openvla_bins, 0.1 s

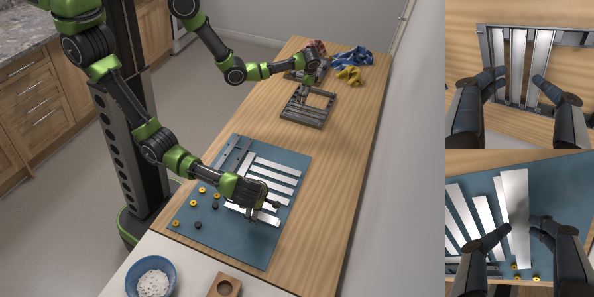R 118 227 1166, 7 67 74, -46 68 -57, 27, tips 0 -22 145, 12 22 146, -12 22 146. L 400 -240 1657, -12 85 52, 47 -41 78, 42, tips 0 30 145, 12 -29 147, -12 -29 147. Base. Camera 1904, 0 -72 -69

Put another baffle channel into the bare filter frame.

135 113 137 139 138 121 25 128 128 128 128 128 128 128 128 128 120 136 113 110 125 138 84 128 128 128 128 128 128 128 128 128 128 128 128
